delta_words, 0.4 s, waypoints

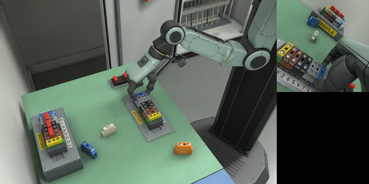R 9 733 702, -1 100 0, -91 -1 -41, 22, tips 20 28 148, 20 84 149, 8 54 76, -13 52 67. Base. Camera 794, 0 72 70, 100 0 0

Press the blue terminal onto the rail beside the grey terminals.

R right 1 up 4 tipaway 0 close 14t501512498i502489498m500499501r500500500 B500500500
